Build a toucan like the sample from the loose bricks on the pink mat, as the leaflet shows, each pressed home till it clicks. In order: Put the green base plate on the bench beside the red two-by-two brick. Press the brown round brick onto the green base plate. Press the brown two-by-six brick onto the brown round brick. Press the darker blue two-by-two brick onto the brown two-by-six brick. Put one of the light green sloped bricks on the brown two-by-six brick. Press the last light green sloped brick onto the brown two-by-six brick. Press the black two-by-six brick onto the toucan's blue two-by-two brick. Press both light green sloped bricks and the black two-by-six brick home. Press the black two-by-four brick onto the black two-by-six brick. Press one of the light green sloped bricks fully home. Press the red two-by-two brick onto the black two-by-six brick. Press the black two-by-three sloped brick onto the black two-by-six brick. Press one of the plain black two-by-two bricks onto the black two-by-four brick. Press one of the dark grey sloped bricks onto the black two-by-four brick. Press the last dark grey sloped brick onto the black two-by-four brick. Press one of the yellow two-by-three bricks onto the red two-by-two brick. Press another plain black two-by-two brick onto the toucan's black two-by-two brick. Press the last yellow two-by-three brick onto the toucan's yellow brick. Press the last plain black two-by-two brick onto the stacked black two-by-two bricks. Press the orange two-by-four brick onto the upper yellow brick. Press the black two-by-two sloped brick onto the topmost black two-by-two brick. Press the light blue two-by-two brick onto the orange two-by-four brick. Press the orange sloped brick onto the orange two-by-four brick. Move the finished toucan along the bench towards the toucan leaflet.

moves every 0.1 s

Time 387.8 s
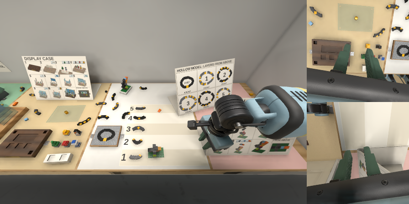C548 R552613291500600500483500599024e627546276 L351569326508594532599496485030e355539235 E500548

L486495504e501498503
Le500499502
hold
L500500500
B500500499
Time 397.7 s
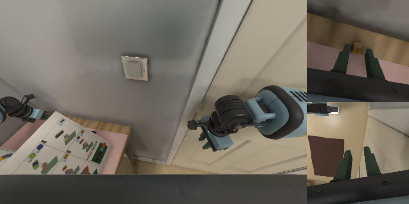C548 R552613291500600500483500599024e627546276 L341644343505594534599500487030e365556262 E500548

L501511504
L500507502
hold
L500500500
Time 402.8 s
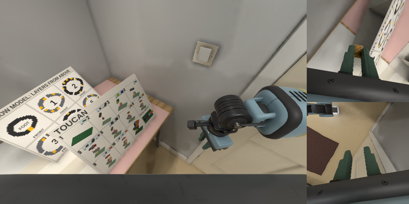C548 R552613292500600500483500599024e629546275 L348567328505594534599500487015e357538242 E500548

B475510552
B482507538
B491504520
B496502510
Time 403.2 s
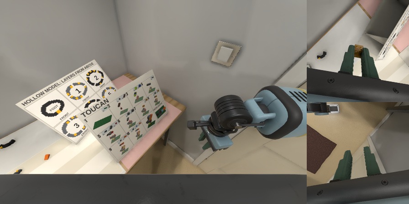C548 R552613292500600500483500599024e627546277 L348567328505594534599500487015e356538237 E500548

B496505516
B492510532
B487516549
B483519560
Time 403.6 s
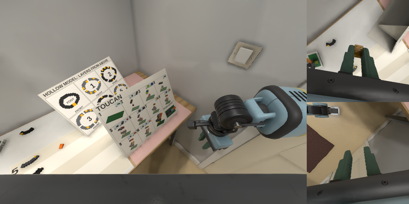C548 R552613292499600500483500599024e629546273 L348567328504594534599500487015e357538240 E500548

B481521566
B480521567
B481520564
B484517556
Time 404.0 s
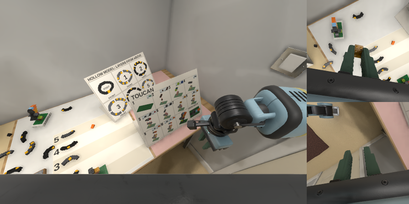C548 R552613292500600500483500599024e629546274 L348567328505594534599500487015e357538240 E500548

B488514544
B493509528
B497504513
B499503510
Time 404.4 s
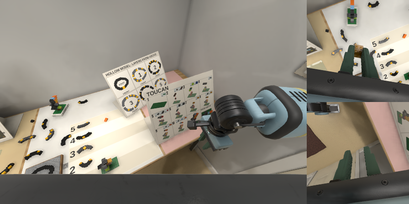C548 R552613292500600500483500599024e627546276 L348567328505594534599500486015e356538237 E500548

B499507521
B497512537
B496518552
B495522562
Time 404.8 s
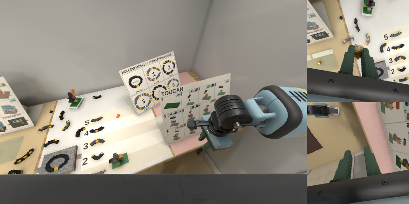C548 R552613292499600500483500599024e629546273 L348567328504594534599500487015e357538240 E500548

B494524568
B494524570
B494523568
B494521562
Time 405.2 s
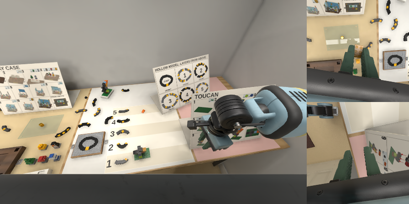C548 R552613292500600500483500599024e629546273 L348567328505594534599500487015e357538240 E500548

B495518553
B497514540
B499509525
hold
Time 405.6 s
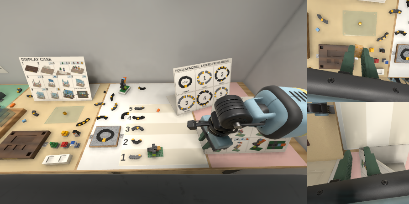C548 R553613292500600500483500599024e627546275 L348568328505594534599500487015e356538237 E500548

hold
hold
hold
hold
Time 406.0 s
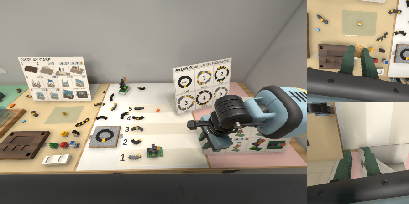C548 R552613292500600500483500599024e626546276 L348567328504594534599500487015e355538236 E500548

hold
hold
hold
L513508495500506500500
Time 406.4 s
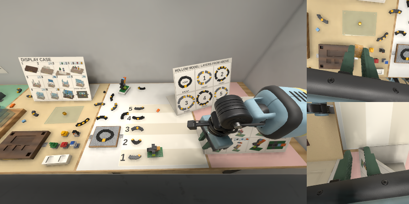C548 R552613292500600500483500599024e626546276 L348568328505594534599500486015e355538236 E500548

L526517489500513500500
L536524484500517500500
L543526482500520499500
L546528481500521499500
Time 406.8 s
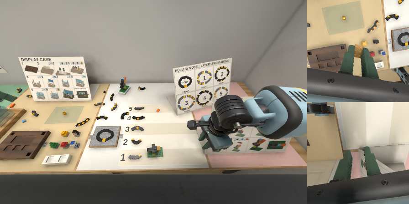C548 R552613292500600500483500599024e627546276 L365578321513594531592500460015e354543229 E500548

L545528481500521499500
L545528481500522499500
L545528481500522500500
L545529480500521500500
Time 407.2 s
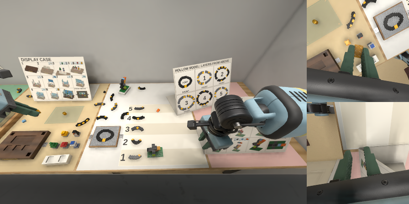C548 R552613292500600500483500599024e627546276 L384591313522594526574501433015e354546224 E500548

L544528480499521499500
L544528481499522499500
L544528481500522500500
L544528480500521500500
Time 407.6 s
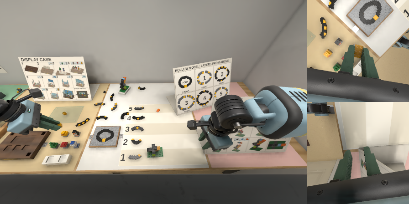C548 R552613292500600500483500599024e627546276 L404603304529594517549500413015e354547225 E500548

L544528480500521500500
L543529480500521500500
L543530480500521499500e502496526
L542530481500521499500
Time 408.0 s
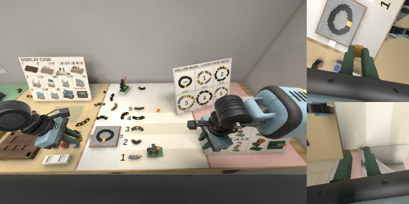C548 R552613292500600500483500599024e627546276 L423616296533594507519500402015e355546234 E500548

L540530482500520500500
L539535482500514500500
L536537485500507500500
L530541489e513516535
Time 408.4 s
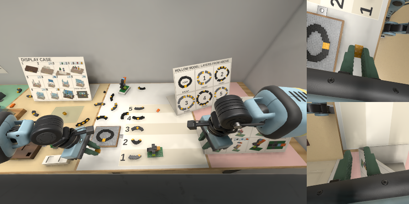C548 R552613292500600500483500599024e626546276 L439632289534594500501500400015e359546251 E500548

L523543492e513525527
L514536496
L507525499
L502517500
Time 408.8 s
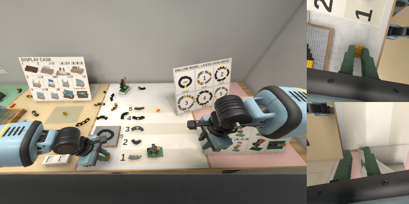C548 R552613292500600500483500599024e627546276 L445646287534594500502499400015e364555260 E500548

L500511500
L499505500
L500502500500500500515
hold
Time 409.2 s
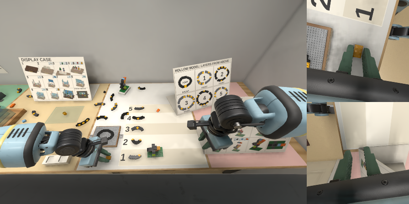C548 R552614292500600500483500599024e626546276 L445648287534594500502500400026e365556261 E500548

hold
hold
L500498500
L500489500
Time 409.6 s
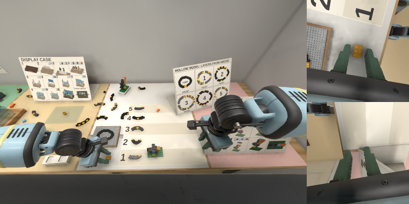C548 R552614292500600500483500599024e627546276 L445647287534594500502500400030e365556261 E500548

L499480500500500502500
L499477500500500511500
L500477501500500520500
L500479502500500523500
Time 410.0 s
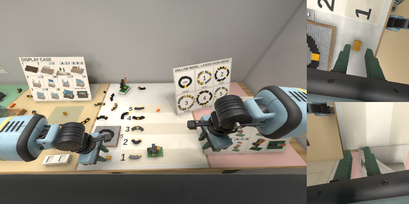C548 R552613292500600500483500599024e627546276 L445637287515599501502500400030e367553265 E500548

L500483502500500521500e526488538
L500490500500500513500
hold
hold
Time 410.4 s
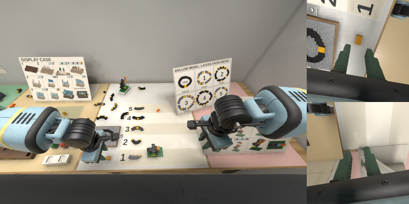C548 R552614292500600500483500599024e626546276 L444633287500600501502501400030e374549275 E500548

hold
hold
hold
L501501500
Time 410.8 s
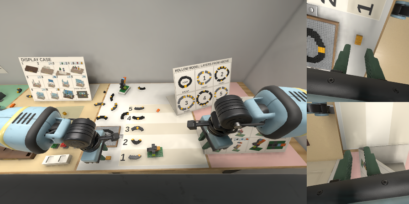C548 R552614292500600500483500599024e626546276 L444634287500600501502501400030e374549275 E500548

L501501500499500500500
hold
L501500500
hold
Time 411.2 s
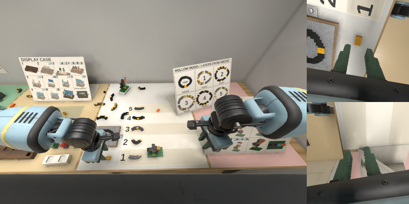C548 R552613292500600500483500599024e627546276 L445634287500600500502500400030e374550276 E500548

hold
L500509500
L500519499
L500524499
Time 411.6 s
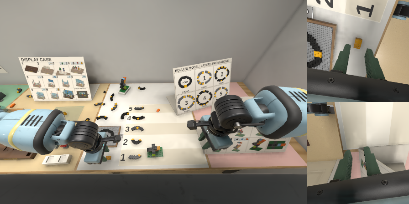C548 R552614292500600500483500599024e627546276 L445639287500600500502500400030e375552276 E500548

L500525500
L500523500
L499519500
L500510500
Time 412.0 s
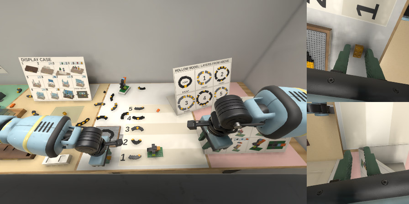C548 R552613292500600500483500599024e626546276 L445648287500600500502500400030e377557277 E500548

hold
L500500500
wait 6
L499499500
hold
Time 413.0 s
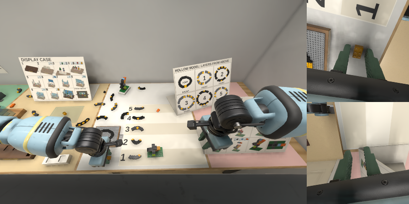C548 R552614292500600500483500599024e627546276 L445648287500600500502500400030e377558277 E500548

hold
L500500500500500500470
hold
hold
hold
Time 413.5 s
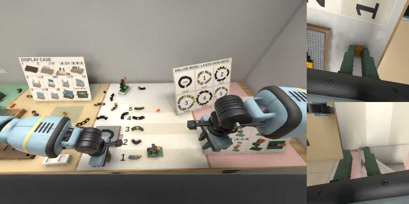C548 R552614292500600500483500599024e627546276 L445648287500600500502500400015e377558277 E500548

R498500500500500501476 L500498500
R486503500500502508500 L500485500
R473507499501505517500 L501469500e494481498
R464509499501506523500 L502456500e494474497
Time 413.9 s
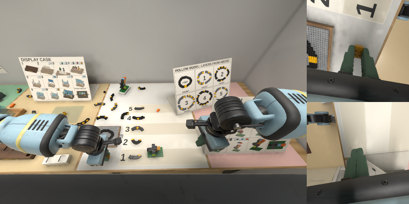C548 R546615292487599501487498599000e627549275 L445641287500600500502500400015e375554276 E500548

R459511499500507527500 L507451500e497474500
R456513500499508529500 L522459503e513480515
R458517499499507529500 L539472505500499500500e531488532
R465521500499507530500 L550484507500499500500e543494539
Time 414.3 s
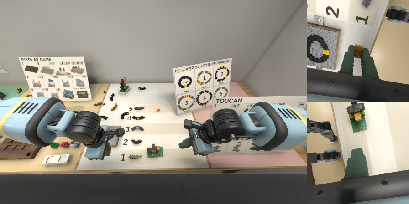C548 R528621291450586503498495600000e629559271 L454624288500600501502501400015e381545283 E500548

R474527500498507529500 L554494507e551500539
R483531500498505524500 L555499507500499500500e554504534
R489535500498503518500 L555503507e554507529
R489528502499502510500 L555503508e554507523
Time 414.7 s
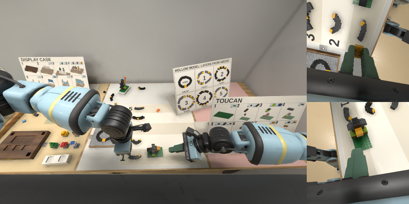C548 R520634291423564505506500600000e629570266 L477622291499600500504500400014e404546298 E500548

R489520501500501504500 L554505507e553508518
R493509501 L554504507500499499500e552507513
L552503507
R500500500 L542502505
